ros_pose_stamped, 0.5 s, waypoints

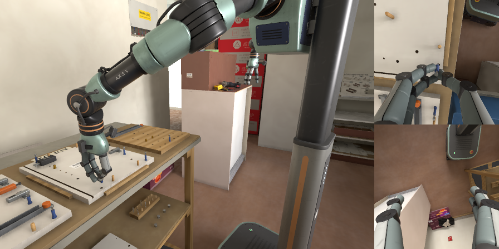R 351 -379 280, 0 0 -100, 0 100 0, 126, tips 0 -75 146, 12 74 147, -12 74 147. L 297 687 75, 14 -5 -99, -96 -26 -12, 0, tips 0 7 145, 12 -9 146, -12 -3 146. Base. Camera -255 897 393, 65 -70 -29, -73 -68 0
right_pose: {position: {x: 0.3506, y: -0.3792, z: 0.2802}, orientation: {x: 0.000, y: -1.000, z: 0.000, w: 0.001}}
right_gripper: {position: 0.1261}
right_thumb: {thumb_x: 0.0000, thumb_y: -0.0749, thumb_z: 0.1456}
right_index: {index_x: 0.0115, index_y: 0.0736, index_z: 0.1467}
right_middle: {middle_x: -0.0115, middle_y: 0.0736, middle_z: 0.1467}
left_pose: {position: {x: 0.2967, y: 0.6873, z: 0.0751}, orientation: {x: -0.790, y: 0.608, z: -0.068, w: 0.023}}
left_gripper: {position: 0.0000}
left_thumb: {thumb_x: 0.0000, thumb_y: 0.0068, thumb_z: 0.1451}
left_index: {index_x: 0.0115, index_y: -0.0092, index_z: 0.1464}
left_middle: {middle_x: -0.0115, middle_y: -0.0035, middle_z: 0.1456}
base: {forward: 0.0000, left: 0.0000, turn_left: 0.000}

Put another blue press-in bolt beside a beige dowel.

right_pose: {position: {x: 0.3508, y: -0.3794, z: 0.2800}, orientation: {x: 0.000, y: -1.000, z: -0.001, w: 0.001}}
left_pose: {position: {x: 0.2958, y: 0.6893, z: 0.0727}, orientation: {x: -0.790, y: 0.609, z: -0.066, w: 0.025}}
left_gripper: {position: 0.0006}
left_thumb: {thumb_x: 0.0000, thumb_y: 0.0039, thumb_z: 0.1445}
left_index: {index_x: 0.0115, index_y: -0.0044, index_z: 0.1446}
left_middle: {middle_x: -0.0115, middle_y: -0.0029, middle_z: 0.1451}
